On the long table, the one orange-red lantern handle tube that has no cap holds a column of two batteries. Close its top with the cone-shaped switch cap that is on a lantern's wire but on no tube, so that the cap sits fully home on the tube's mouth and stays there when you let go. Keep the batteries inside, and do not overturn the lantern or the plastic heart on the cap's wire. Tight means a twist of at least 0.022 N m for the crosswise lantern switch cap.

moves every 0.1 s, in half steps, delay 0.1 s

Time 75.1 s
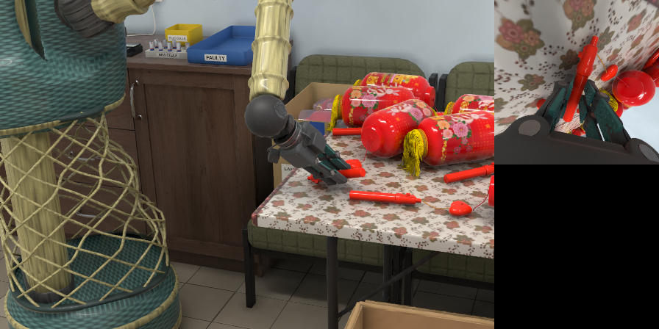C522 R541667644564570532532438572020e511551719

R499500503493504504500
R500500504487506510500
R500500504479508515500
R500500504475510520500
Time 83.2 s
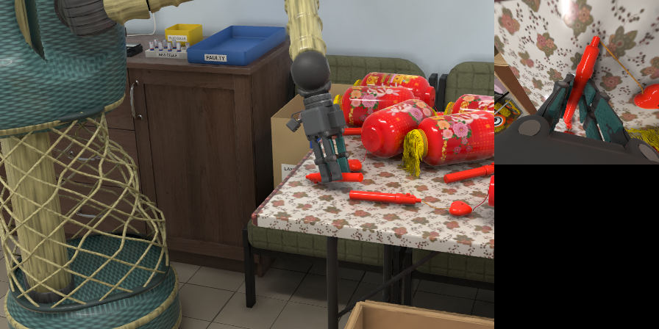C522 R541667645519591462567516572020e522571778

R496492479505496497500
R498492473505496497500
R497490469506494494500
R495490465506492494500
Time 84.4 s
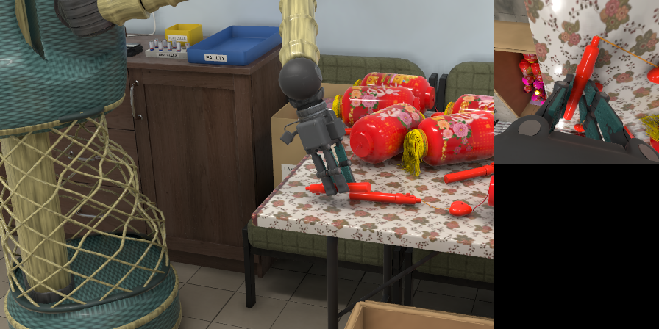C522 R541664620531593480554500584020e521565743

R512508467509488518500
R511508477509490518500
R509510485509492515500
R510510494507492512500
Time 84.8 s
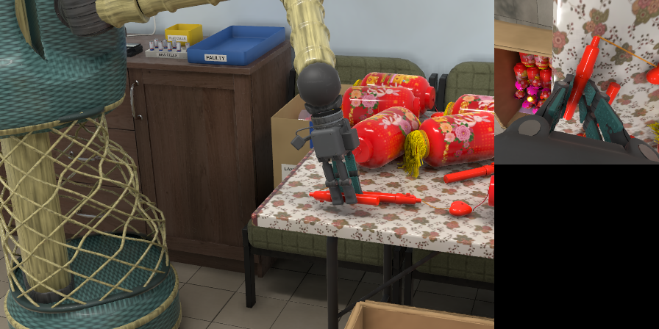C522 R544666612520597489547501588020e520572732

R508506498505494511500
R507504500504496510500
R505502504502496508500
R501500506
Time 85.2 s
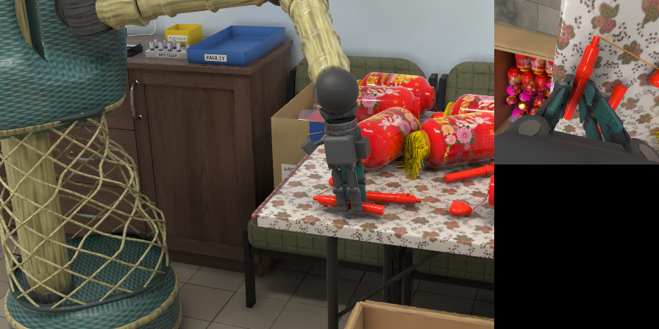C522 R546669610511599494543500590020e519576728

R501496506
R500496507500500500500
hold
hold
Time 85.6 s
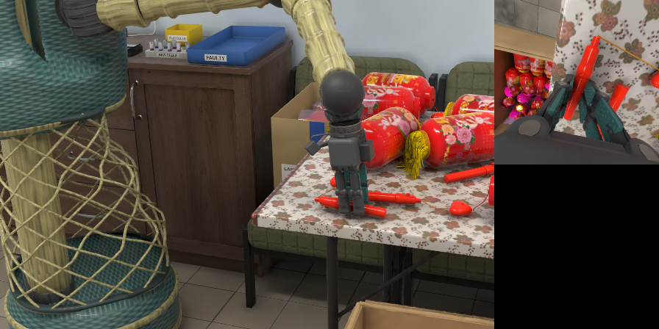C522 R547670610509599495542500591020e520576729

R498496504
hold
hold
R498502501
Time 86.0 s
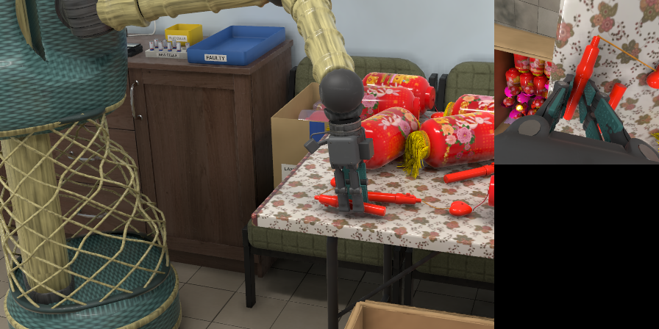C522 R547669610509599495542501591020e520575730

R498504501
Re497526476
R499504498
hold
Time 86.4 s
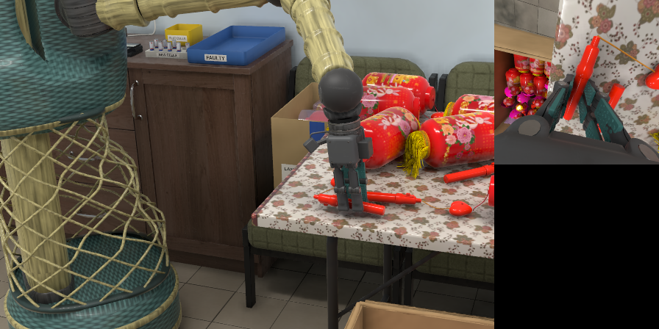C522 R546669611509599495542501591020e520577729

hold
hold
hold
hold
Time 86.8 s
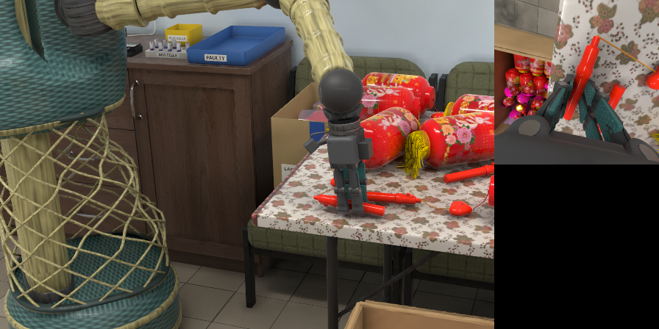C522 R546669611509599495542501591020e520578728

hold
R498502501
R499504503
R499504503
